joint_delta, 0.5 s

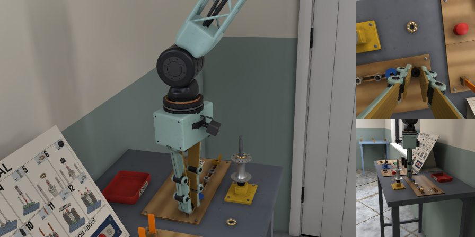R joints -2 49 95 0 36 -161, 864 28 41, 0 0 -100, 30 95 0, 20. Torso joints 164. Camera 548 861 612, 34 -86 -37, -94 -35 -6

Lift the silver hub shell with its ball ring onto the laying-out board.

R500501502501496499513
